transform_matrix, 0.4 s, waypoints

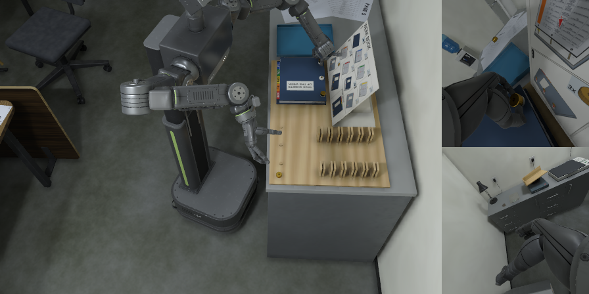R 496 -343 516, 83 20 -53, -4 -91 -41, 81, tips 13 -10 103, 18 89 104, 3 90 105, -11 90 102, -24 88 86. L 406 531 48, -1 -2 -100, 39 -92 2, 12, tips 14 -22 91, 14 -56 92, 5 -37 62, -9 -33 55, -18 -33 50. Base. Camera 765 -1049 1624, -31 48 -82, 89 44 -8
right matrix: 0.563 -0.045 0.825 0.496 -0.363 -0.910 0.199 -0.343 0.742 -0.411 -0.529 0.516; gripper: 0.081; thumb: 0.013 -0.010 0.103; index: 0.018 0.089 0.104; middle: 0.003 0.090 0.105; ring: -0.011 0.090 0.102; little: -0.024 0.088 0.086
left matrix: 0.919 0.393 -0.011 0.406 0.393 -0.919 -0.022 0.531 -0.019 0.016 -1.000 0.048; gripper: 0.012; thumb: 0.014 -0.022 0.091; index: 0.014 -0.056 0.092; middle: 0.005 -0.037 0.062; ring: -0.009 -0.033 0.055; little: -0.018 -0.033 0.050
base: 0.000 0.000 0.000

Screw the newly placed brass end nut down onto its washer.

right matrix: 0.563 -0.045 0.825 0.496 -0.364 -0.910 0.199 -0.343 0.742 -0.412 -0.529 0.516
left matrix: 1.000 -0.017 -0.021 0.406 -0.017 -1.000 -0.015 0.532 -0.021 0.015 -1.000 0.048; gripper: 0.000; thumb: 0.015 -0.031 0.087; index: 0.016 -0.046 0.087; middle: 0.005 -0.037 0.060; ring: -0.009 -0.034 0.053; little: -0.018 -0.033 0.048
